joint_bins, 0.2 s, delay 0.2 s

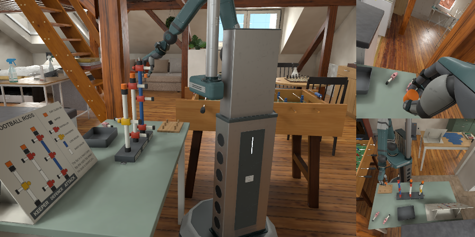R joints -52 5 136 -1 25, 316 372 327, -14 23 -96, 85 53 0, 15, tips 15 31 124, 21 62 125, 5 60 125. Torso joints 696. Base. Camera -1103 729 504, 90 -34 -28, -36 -93 0

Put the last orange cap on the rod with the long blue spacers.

117 113 117 154 129 1 128 128 128 128 128 128 128 128 128 128 128 128 128
